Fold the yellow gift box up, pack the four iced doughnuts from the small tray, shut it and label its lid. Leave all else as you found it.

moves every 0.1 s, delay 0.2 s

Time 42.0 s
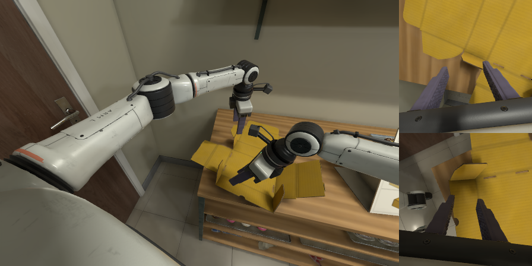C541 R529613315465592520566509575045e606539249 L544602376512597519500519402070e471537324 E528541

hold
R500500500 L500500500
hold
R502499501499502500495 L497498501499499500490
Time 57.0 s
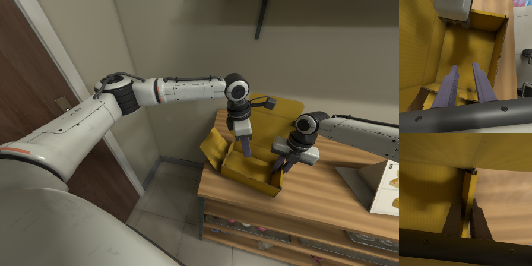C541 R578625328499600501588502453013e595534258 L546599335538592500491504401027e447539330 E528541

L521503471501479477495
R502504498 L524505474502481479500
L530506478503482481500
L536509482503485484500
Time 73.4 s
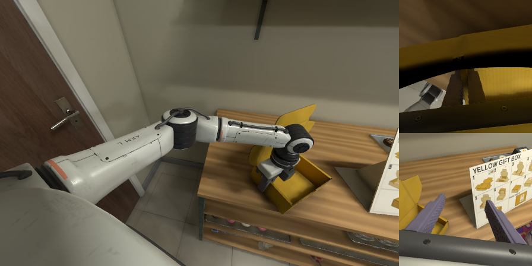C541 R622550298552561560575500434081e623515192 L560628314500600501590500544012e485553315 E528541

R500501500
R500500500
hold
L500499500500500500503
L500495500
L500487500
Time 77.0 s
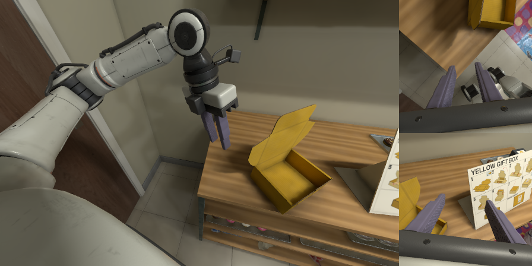C541 R622549298553560560575500434081e623514192 L513570319528596499561481423039e424534327 E528541

R500494500e501494499
hold
L500500500
hold
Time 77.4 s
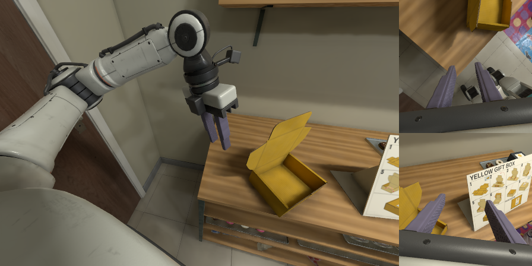C541 R622549298553560560575500434081e623514193 L513571319528596499561481423039e424534327 E528541

hold
hold
B500500496
B500500488
B500500480
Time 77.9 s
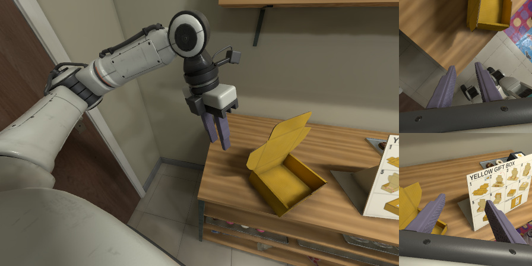C541 R622549298553560560575500434081e623514193 L513571319528596499561481423039e424534327 E528541

B500500472
B500500464
R501500499 L501500500 B500500457
B500500450
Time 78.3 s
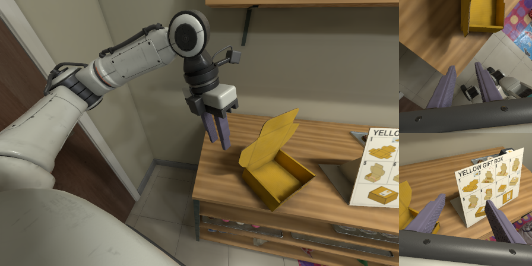C541 R622549298553560560575500434081e623514194 L513571319528596499561481423039e423534326 E528541

B500500444
B500500438
B500500433
R500500499 B500500429
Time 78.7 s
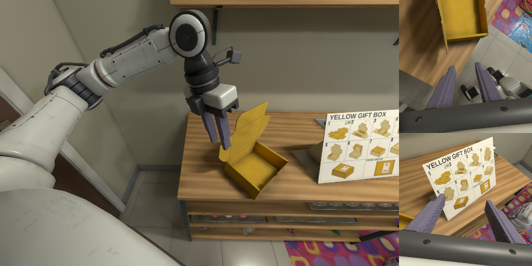C541 R622549298553560560575500434081e623515195 L513571319528596499561481423039e422534326 E528541

B500500426
B500500423
B500500421
B500500420
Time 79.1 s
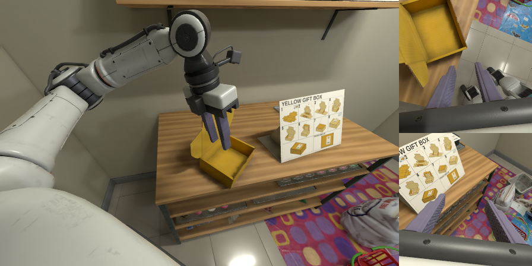C541 R622549298553560560575500434081e623515196 L513571319528596499561481423039e421534325 E528541

B500500420
B500500420
B500500422
B500500424
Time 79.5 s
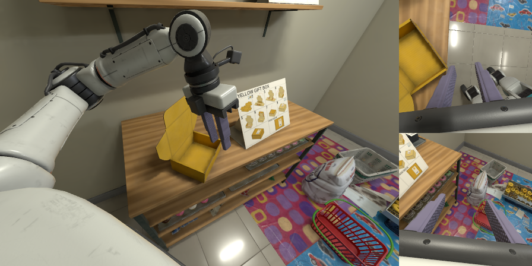C541 R622549298553560560575500434081e623515192 L513571319528596499561481423039e425534327 E528541

B500500428
B500500432
B500500436
B500500441
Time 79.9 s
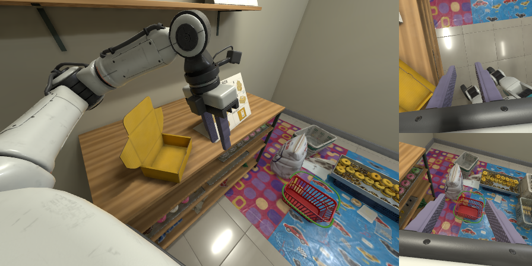C541 R622549298553560560575500434081e623515195 L513571319528596499561481423039e422534326 E528541

B500500447
B500500454
R500500501 B500500462
B500500469
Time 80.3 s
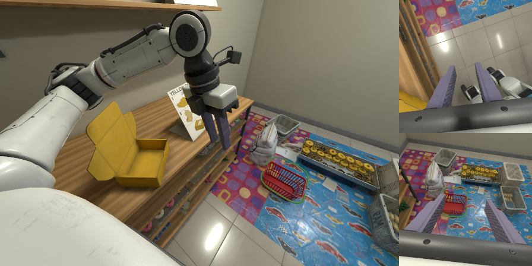C541 R622549298553560560575500434081e623515194 L513571319528596499561481423039e422534326 E528541

B500500476
R499500501 L499500500 B500500485
B500500493
B502500498
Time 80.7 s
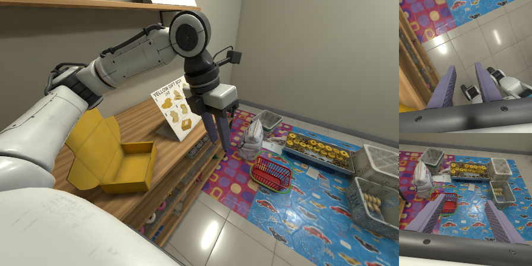C541 R622549298553560560575500434081e623515193 L513571319528596499561481423039e424534327 E528541

B508500500
B515500501
B523500501
B530500500
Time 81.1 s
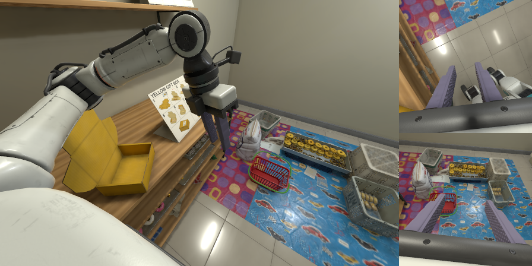C541 R622549298553560560575500434081e623515193 L513571319528596499561481423039e425534328 E528541

B536500500
B541500500
B547500500
B552500500
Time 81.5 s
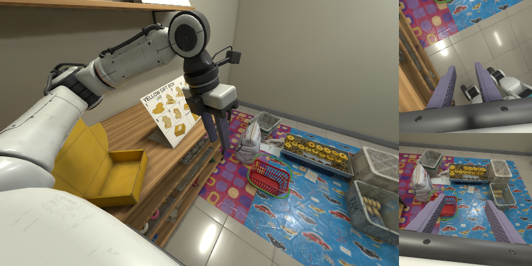C541 R622549298553560560575500434081e623515193 L513571319528596499561481423039e424534328 E528541

B557500500
B560500501
B564500501
B566500500
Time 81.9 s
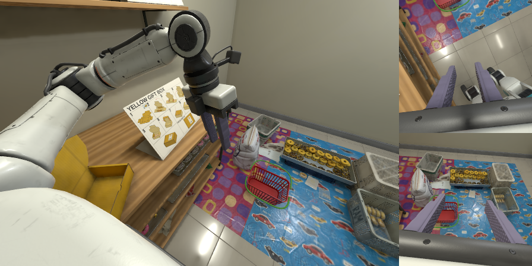C541 R622549298553560560575500434081e621515190 L513571319528596499561481423039e423534325 E528541

B568500500
B569500501
B570500501
B570500500
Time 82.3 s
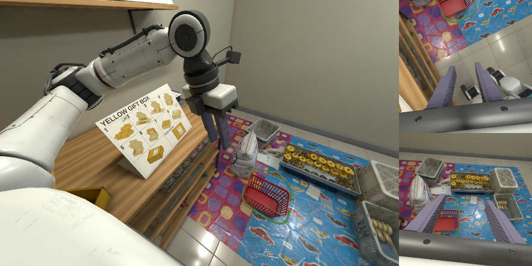C541 R622549298553560560575500434081e621514189 L513571319528596499561481423039e423534324 E528541

B569500500
B567500501
B564500501
B561500500
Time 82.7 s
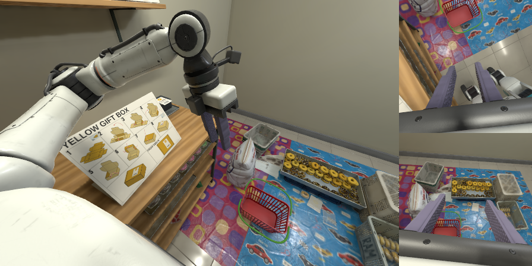C541 R622549298553560560575500434081e621514189 L513571319528596499561481423039e423534324 E528541

B557500500
B553500500
B548500500
B543500501
